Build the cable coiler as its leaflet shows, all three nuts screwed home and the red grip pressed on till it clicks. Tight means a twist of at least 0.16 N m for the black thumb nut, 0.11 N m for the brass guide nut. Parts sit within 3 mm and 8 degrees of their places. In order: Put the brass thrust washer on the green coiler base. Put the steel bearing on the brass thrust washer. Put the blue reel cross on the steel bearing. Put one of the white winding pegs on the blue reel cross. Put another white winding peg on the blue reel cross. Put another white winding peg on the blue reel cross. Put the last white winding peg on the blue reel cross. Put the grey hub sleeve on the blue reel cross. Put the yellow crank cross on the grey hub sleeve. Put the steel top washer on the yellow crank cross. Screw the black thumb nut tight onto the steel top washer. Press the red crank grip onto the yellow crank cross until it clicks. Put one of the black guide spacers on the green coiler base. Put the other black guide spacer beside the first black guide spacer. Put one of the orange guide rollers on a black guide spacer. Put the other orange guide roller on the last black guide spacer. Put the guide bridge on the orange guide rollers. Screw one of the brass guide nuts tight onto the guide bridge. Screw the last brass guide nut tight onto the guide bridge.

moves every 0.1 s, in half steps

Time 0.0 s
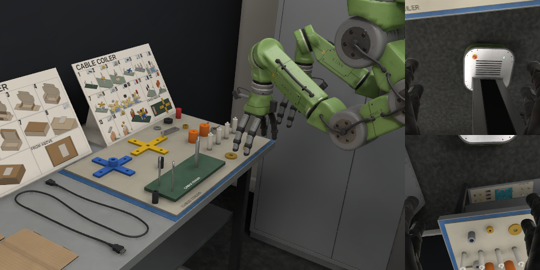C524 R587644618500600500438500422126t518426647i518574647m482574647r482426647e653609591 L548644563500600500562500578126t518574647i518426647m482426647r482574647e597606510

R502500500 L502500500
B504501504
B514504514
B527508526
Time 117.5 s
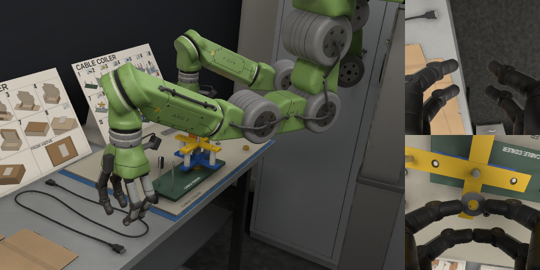C524 R498648590499600501468501405021t518483632i518520631m482506628r482493628e572606598 L471635452500600500576500435035t518525647i518475647m482475647r482525647e534596491

R509510491498496498500i500491496m500501500r500500499
Rt500506496r500499500
Rt500506497i500492497
Ri500492496
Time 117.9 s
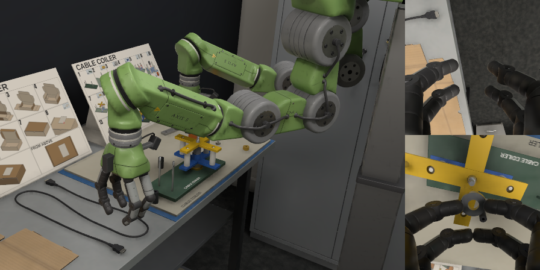C524 R498649589500600500470500405021t518483631i518520631m482508628r482492628e573607598 L471635453500600500576500435035t518525647i518475647m482475647r482525647e534596491

R506498499i500491496m500499500r500501500
R522502495
R535504494
R530508494
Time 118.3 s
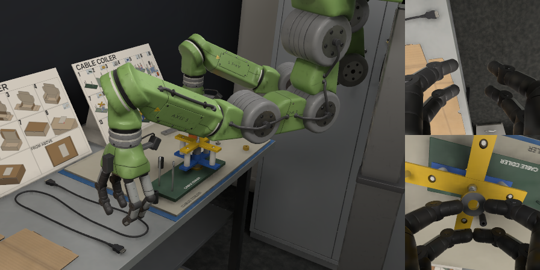C524 R502650588500600500470500405021t518483632i518520632m482507628r482493628e576608598 L471635452500600500576500435035t518525647i518475647m482475647r482525647e534596491

R514510498
R504510502
R500510502i500492496m500501500r500499500
R500510502t500505497
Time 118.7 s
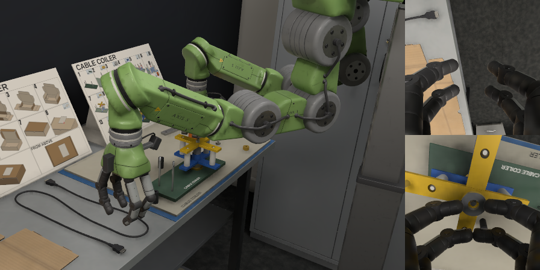C524 R503652588500600500470500405021t518483632i518520632m482507628r482493628e578610598 L471635453500600500576500435035t518525647i518475647m482475647r482525647e534596491

R502510502
R504514502
R504516500t500506497i500491496m500499500r500501500
R502514500t500506496i500490495m500498499r500502499
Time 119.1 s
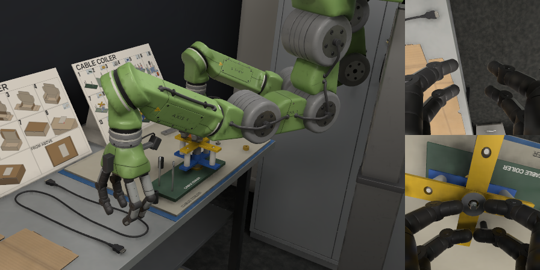C524 R503656588500600500470500405021t518483632i518520632m482508628r482492628e578611598 L471635453500600500576500435035t518525647i518475647m482475647r482525647e534596491

R502512502
R502506502
Rr500501500
hold
Rt500507496
Rt500506497i500491496
Rt500502499i500497499
Rt500499500i500501500m500501500r500499500
Rt500498500
Rt500497500i500502500m500502500r500497500
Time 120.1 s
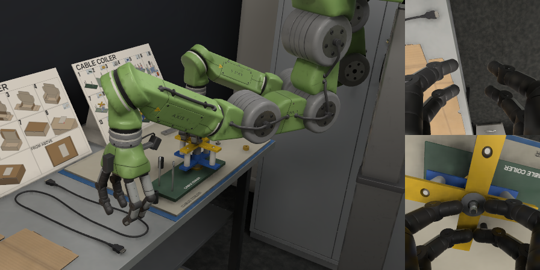C524 R503657588500600500470500405022t518482631i518520631m482508628r482492628e578612598 L471635453500600500576500435035t518525647i518475647m482475647r482525647e534596491

Rt500497500i500503500m500503500r500497500
Rt500495500i500506500m500507501r500493501
R502490502t500492500i500510500m500516502r500485502
R502480502t500492501i500509500m500517502r500483502
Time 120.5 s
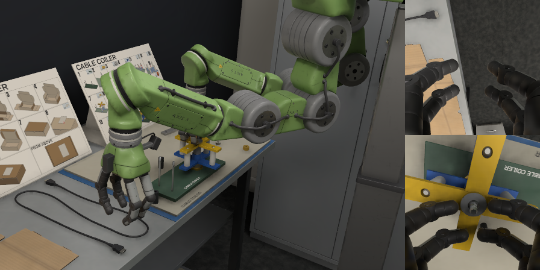C524 R503657588500600500470500405034t518476631i518526631m482515629r482485629e578612598 L471635453500600500576500435035t518525647i518475647m482475647r482525647e534596491

R504468500i500505499
R504458500t500498500i500500499m500507501
R502462502i500497499
R502474502t500500499
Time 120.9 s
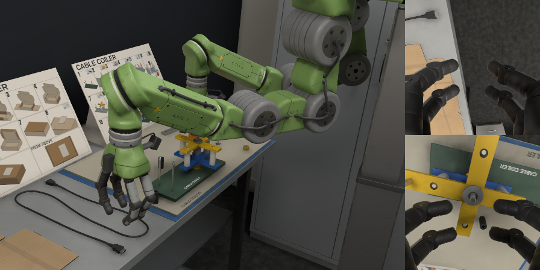C524 R504649588500600500470500405043t518471632i518530631m482528630r482472630e577608598 L471635452500600500576500435035t518525647i518475647m482475647r482525647e534596491

R502486502
hold
hold
hold
Rt500499501i500501502m500502502r500498502
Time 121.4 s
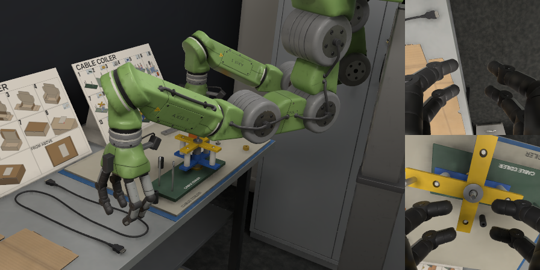C524 R503647588500600500470500405041t518471631i518528630m482528631r482472630e577607598 L471635453500600500576500435035t518525647i518475647m482475647r482525647e534596491

Rt500491509i500510510m500510510r500489510
Rt500479515i500526516m500526516r500473516
Rt500463514i500538514m500538514r500462514
Rt500469507i500533506m500533506r500467506
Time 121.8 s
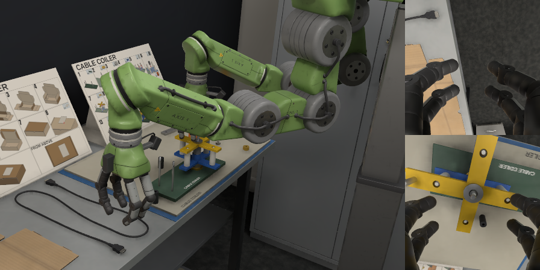C524 R503647588500600500470500405104t518441648i518561648m482561648r482439647e577607598 L471635453500600500576500435035t518525647i518475647m482475647r482525647e534596491

Rt500478500i500520500m500520500r500480500
hold
Rr500498500
hold
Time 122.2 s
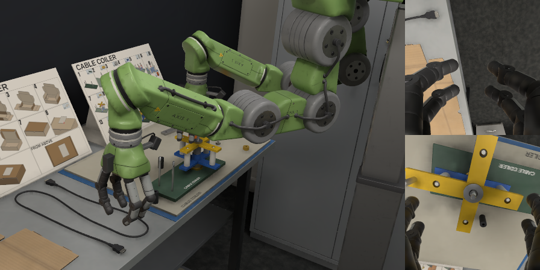C524 R503647588500600500470500405126t518426646i518574646m482574647r482426646e577607598 L471635453500600500576500435035t518525647i518475647m482475647r482525647e534596491

R500498504500498500500t500509500i500495500m500495500r500506500
R497500508500492500500t500514500i500489500m500489500r500512500
R490500517500482500500i500488500m500489500r500511500
R482502530500468500500t500508500i500489500m500489500r500511500
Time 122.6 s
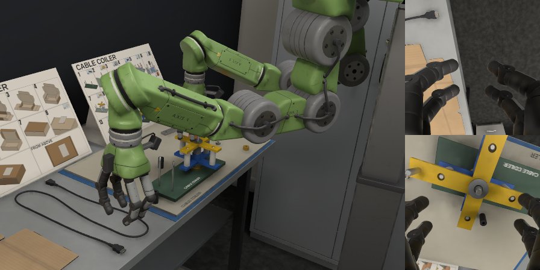C524 R501648591500600500480500402106t518440646i518562647m482563647r482438647e576606598 L471635452500600500576500435035t518525647i518475647m482475647r482525647e534596491

R473502546500454500500t500505500i500489500m500489500r500511500
R465506561500440502500t500504500i500489500m500489500r500511500
R462508571500432502500t500504500i500489500m500489500r500511500
R465508575500432502500t500506500i500489500m500489500r500511500
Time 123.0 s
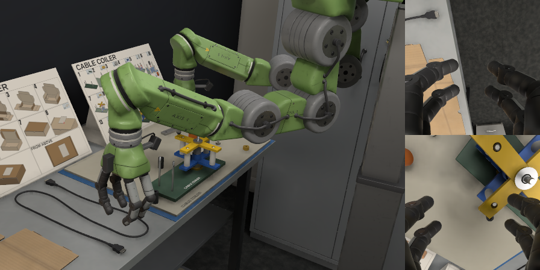C524 R493649604501600500526500403087t518446647i518549647m482550647r482451647e570603602 L471635453500600500576500435035t518525647i518475647m482475647r482525647e534596491

R467510577500432502500t500507500i500488500m500489500r500511500
R470514580500430502500t500508500i500488500m500489500r500511500
R474520582502432502500t500508500i500488500m500488500r500512500
R476524584502434502500t500509500i500495500m500490500r500510500e472484532
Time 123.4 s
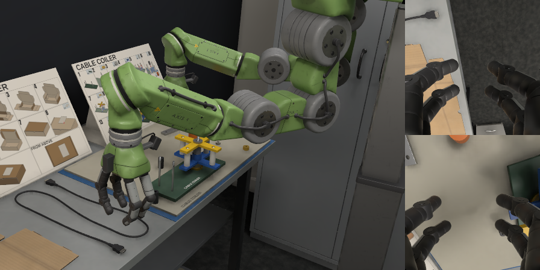C524 R486653622501600500571499429063t518456647i518535647m482536647r482464647e563600608 L471635453500600500576500435035t518525647i518475647m482475647r482525647e534596491

R480526583500434502500t500509500i500495500m500495500r500505500e472484534
R482526585500434502500t500510500i500496500m500496500r500503500e474488535
R486528586500434502500t500501500i500495499m500495499r500504499e474492537
R491526588500436502500t500505499i500489498m500489498r500510498e477490539
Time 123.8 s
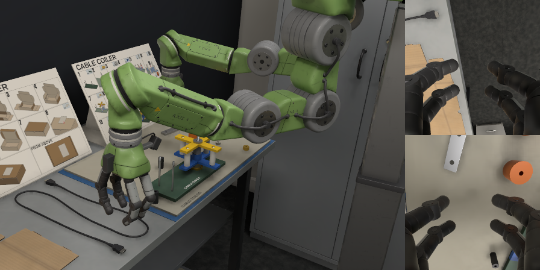C524 R482660640501600499596499472051t518464647i518530646m482530647r482470646e556596616 L471635453500600500576500435035t518525647i518475647m482475647r482525647e534596491

R493526588500436504500t500504500i500499500m500500499r500501500e479490541
R497526589502436504500t500505500i500497500m500498500r500503500e479498543 Le498498500
R501526591502436502500i500505501m500505501r500495501
R503526590502436502500
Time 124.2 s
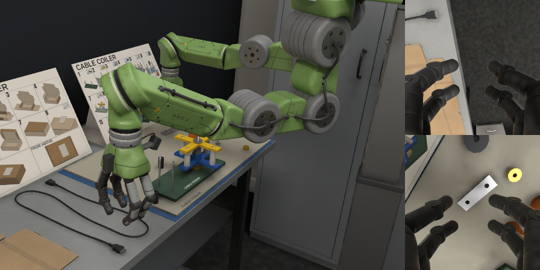C524 R481666660501600500598499521044t518469647i518529646m482529646r482471646e551594626 L471635453500600500576500435035t518525647i518475647m482475647r482525647e534596491

R504524586500442502500
R509522573500450502500
R509516557502462502500
R507510537502474502500
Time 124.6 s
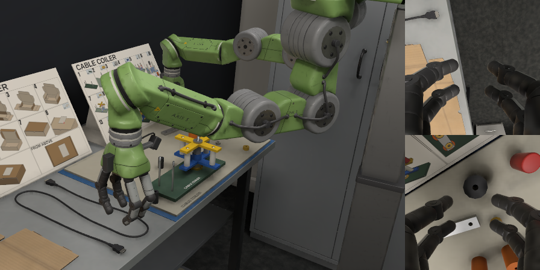C524 R482670674501600500585500553046t518469647i518531647m482531647r482469647e547591636 L471634453500600500576500435035t518525647i518475647m482475647r482525647e534595491

R504502520502486502500
R505500507
hold
hold
hold
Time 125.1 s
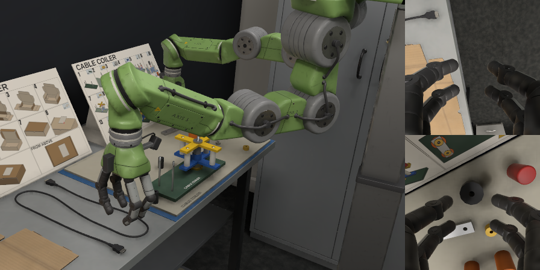C524 R482671676500600500583500556046t518469647i518531647m482531647r482469647e547590637 L471635453500600500576500435035t518525647i518475647m482475647r482525647e534595491

hold
hold
R502498498
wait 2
Re500526502
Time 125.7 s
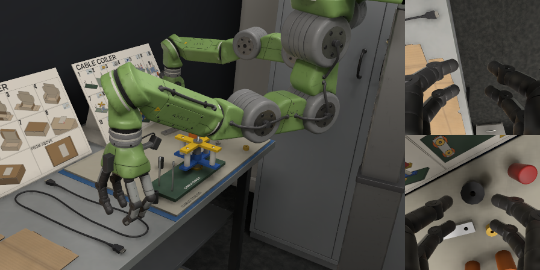C524 R482671676500600500583500556046t518469647i518531647m482531647r482469647e547590637 L471635453500600500576500435035t518525647i518475647m482475647r482525647e534595491

Re500526502
hold
hold
R504510502
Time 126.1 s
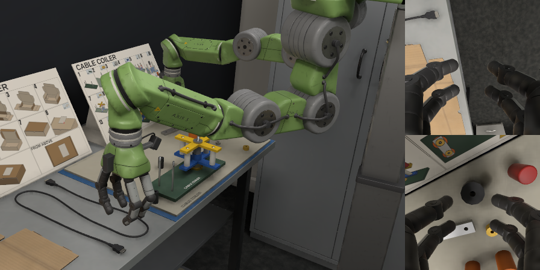C524 R482670676500600500583500556046t518469647i518531647m482531647r482469647e547591637 L471635453500600500576500435035t518525647i518475647m482475647r482525647e534595491

R504520502
R502528502
R502532502
R504526500
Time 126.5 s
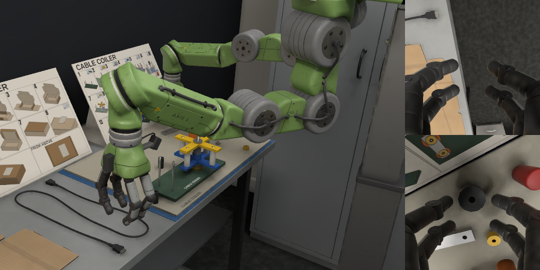C524 R482677676500600500583500556046t518469647i518531647m482531647r482469647e546593638 L471635453500600500576500435035t518525647i518475647m482475647r482525647e534595491

R502514500
R502506500
hold
hold
Rt500503500i500497500m500497500r500503500
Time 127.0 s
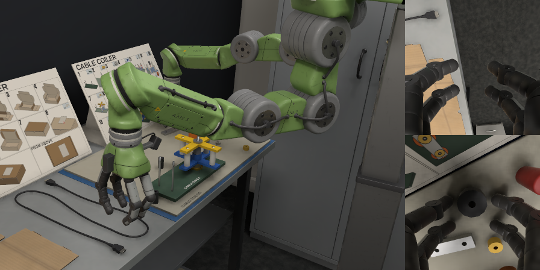C524 R482679676500600500583500556046t518469647i518531647m482531647r482469647e546594638 L471635453500600500576500435035t518525647i518475647m482475647r482525647e534595491

Rt500508500i500491500m500492500r500509500
R504498500t500512500i500488500m500488500r500512500
Rt500509500i500491500m500492500r500509500
Rt500504499i500494498m500494498r500506498
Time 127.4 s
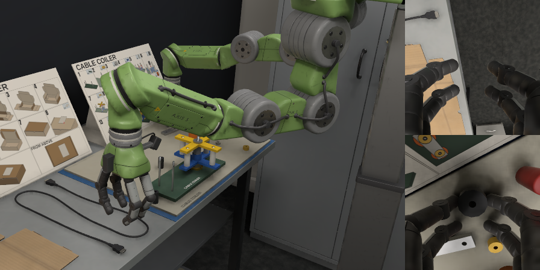C524 R482679676500600500583500556030t518478647i518524647m482521647r482479647e546594638 L471635453500600500576500435035t518525647i518475647m482475647r482525647e534595491

Rt500508497i500487495m500490496r500510496
Rt500513495i500480492m500484493r500516493
Rt500513495
Rt500516495i500479493m500489497r500510497
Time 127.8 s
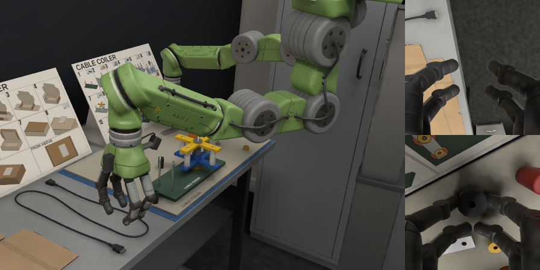C524 R482679676500600500583500556028t518478646i518522646m482507641r482493641e546594638 L471635453500600500576500435035t518525647i518475647m482475647r482525647e534595491

Rm500495499
Rt500515495
hold
hold
R504492500
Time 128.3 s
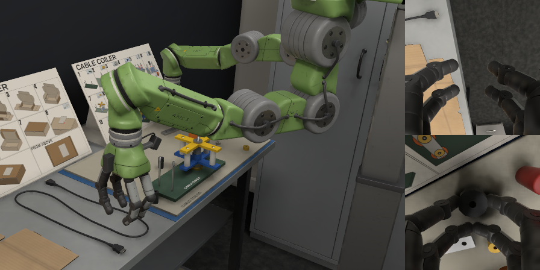C524 R482679676500600500583500556028t518479647i518523646m482506642r482494642e546594638 L471635453500600500576500435035t518525647i518475647m482475647r482525647e534595491

R504486500
R503476492498496500500
R504468479498492500500
R504462449500482500500
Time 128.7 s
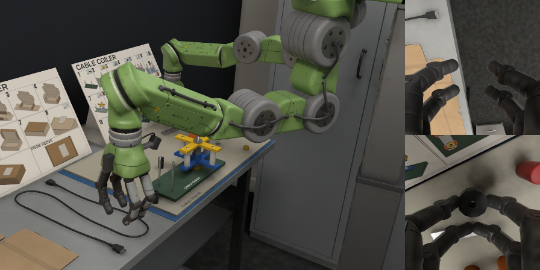C524 R482673673500600500580500560028t518479647i518523646m482506642r482494642e547593636 L471634453500600500576500435035t518525647i518475647m482475647r482525647e534595491

R506460417500470500500
R512462398500464500500
R517466391500460498500
R521468389500458498500
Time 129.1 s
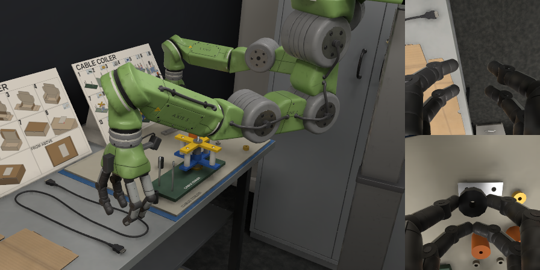C524 R484665650499600501560500580028t518479647i518522646m482506642r482494642e555596623 L471635452500600500576500435035t518525647i518475647m482475647r482525647e534595491

R525470390498456498500
R531470393498456498500
R538468395498456498500
R544468398500456498500
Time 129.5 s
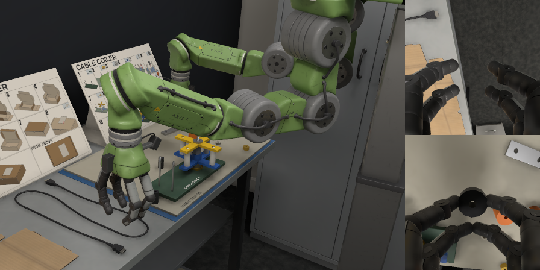C524 R491658627499600501531500595028t518479647i518522646m482506642r482494642e566596611 L471635453500600500576500435035t518525647i518475647m482475647r482525647e534595491

R548468401500454498500
R555468405498454498500
R559466408498454496500
R564466412498452496500
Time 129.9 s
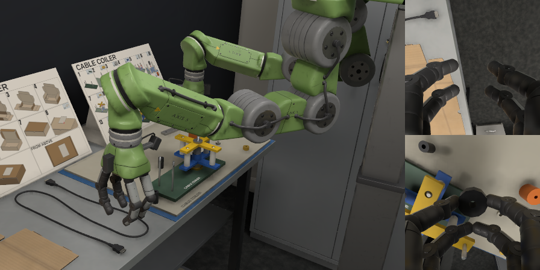C524 R503651606499600501497499600028t518479647i518522646m482506642r482494642e579596603 L471635452500600500576500435035t518525647i518475647m482475647r482525647e534595491

R566468417498452498500
R564474432500458498500
R556480447500464498500
R542488463498474496500
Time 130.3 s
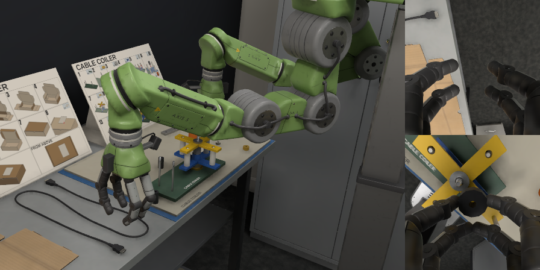C524 R515645592499600501467499595028t518479647i518522646m482506642r482494642e590602600 L471635452500600500576500435035t518525647i518475647m482475647r482525647e534595491

R526494479498484496500
R511498491
hold
hold
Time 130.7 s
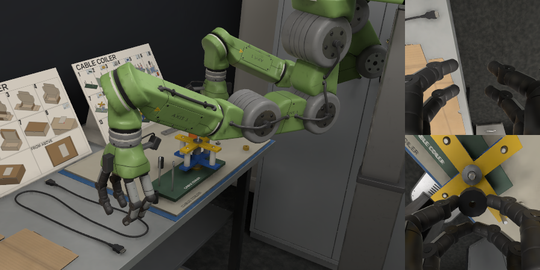C524 R517645590500600500463500593028t518479647i518522646m482506642r482494642e591603600 L471635453500600500576500435035t518525647i518475647m482475647r482525647e534595491

hold
R481504490
R462510483
R470510488
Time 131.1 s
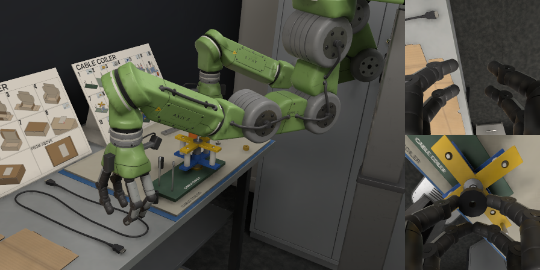C524 R512646588501600500463501593028t518479647i518522646m482506642r482494642e586603599 L471635452500600500576500435035t518525647i518475647m482475647r482525647e534595491

R490510497
R502510500
R506510501
R504510502
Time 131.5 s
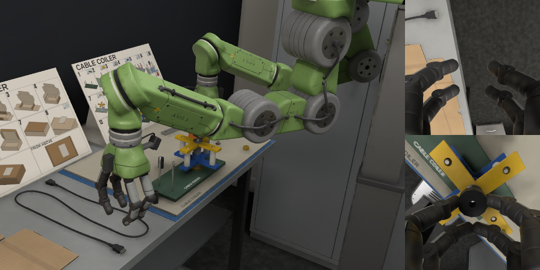C524 R511649587500600500463501593028t518479647i518523646m482506642r482494642e585605598 L471634453500600500576500435035t518525647i518475647m482475647r482525647e534595491

R502510502
R502510502
R502508500
hold
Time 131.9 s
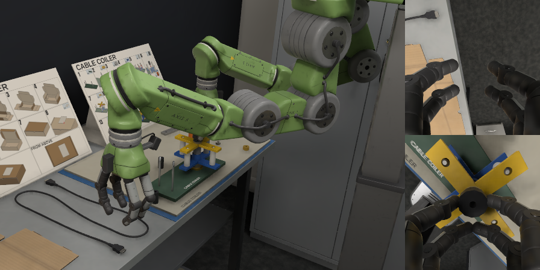C524 R511651587500600500463500593028t518479647i518523647m482506642r482494642e586606599 L471635453500600500576500435035t518525647i518475647m482475647r482525647e534595491

hold
R504500502500510502500
R506498499500528500500
R507498493500562500500
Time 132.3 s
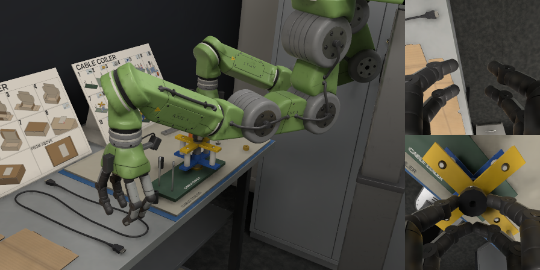C524 R512651587500600500479500598028t518479647i518523647m482506642r482494642e586607599 L471635452500600500576500435035t518525647i518475647m482475647r482525647e534595491

R507498489500596500500
R502498486500610500500
R500498484500612500500e489508493
R496498486500612500500e489498493
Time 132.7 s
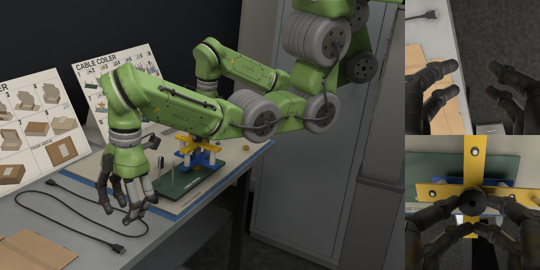C524 R511651584500600500556500583028t518479647i518522647m482506642r482494642e585610598 L471634453500600500576500435035t518525647i518475647m482475647r482525647e534595491

R492500487500612500500e485498494
R489498489498614500500
R487498492498614500500e481502496
R485498496500612500500e483494496
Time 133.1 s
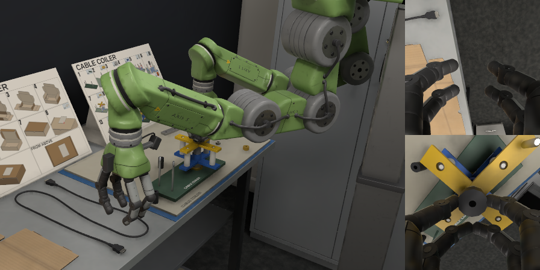C524 R508651582500600500599500512028t518479647i518522647m482506642r482494642e581610596 L471634453500600500576500435035t518525647i518475647m482475647r482525647e534595491

R486498500500612500500e483498496
R486498504500614500500e484502498
R487498506498612500500
R487498510498612500500e486502502
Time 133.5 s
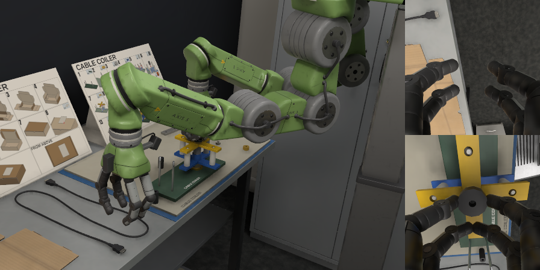C524 R504651583500600500575500433028t518479647i518522647m482506642r482494642e577611596 L471635453500600500576500435035t518525647i518475647m482475647r482525647e534596491

R490498513500612500500e490496501
R492498515500612502500e494498503
R494498517500614502500e497502504
R498498518500612500500e498502504
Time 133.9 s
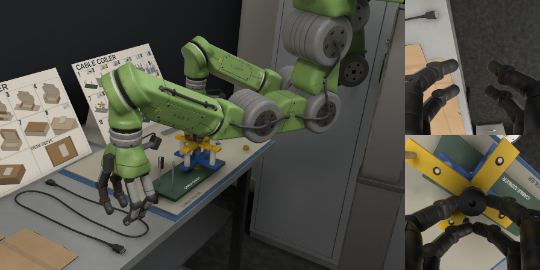C524 R503651586500600500499500400028t518478647i518522647m482506642r482494642e576610597 L471635453500600500576500435035t518525647i518475647m482475647r482525647e534595491

R502498520500612500500e503500506
R506498519500612500500e507500505
R510498517500612502500e509500505
R512498515500614502500e511502505
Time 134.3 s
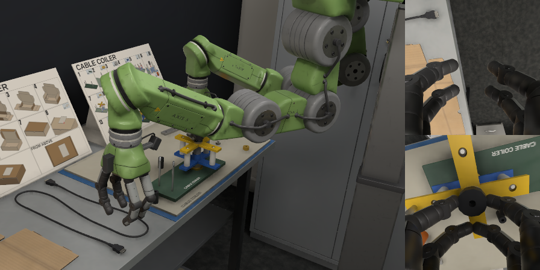C524 R505651590500600500424500435028t518478647i518522647m482506642r482494642e578610598 L471635452500600500576500435035t518525647i518475647m482475647r482525647e534595491

R516498512500614500500e511502505
R517498510500612500500e512502503
R519500506500612500500e514502502
R518500502500612500500e514506500
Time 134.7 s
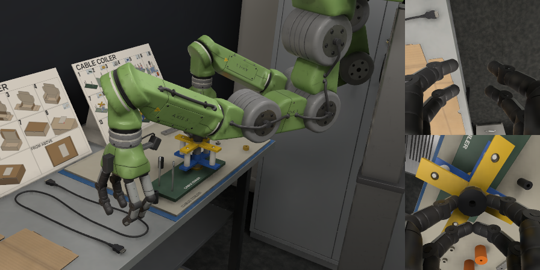C524 R508651591500600500401500514028t518478647i518522647m482506642r482494642e581611599 L471635452500600500576500435035t518525647i518475647m482475647r482525647e534595491

R518498498500604502500
R512498499500564500500
R504500502500524500500
hold
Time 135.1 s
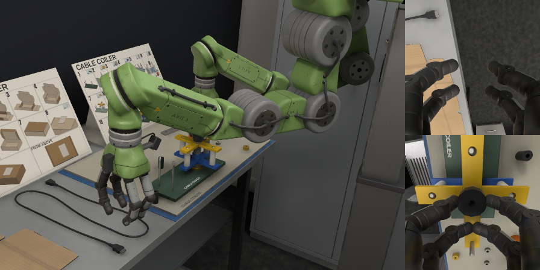C524 R510651590500600500414500552028t518478647i518522647m482506642r482494642e582613599 L471635452500600500576500435035t518525647i518475647m482475647r482525647e534595491

hold
R502498504500498500500t500512496i500484495m500497499r500503499
R502496504500496500500t500504499i500494499m500499500r500501500
R500494504500484500500t500499500i500501500m500501500r500499500
R497492504500464500500t500499500m500501500r500499500
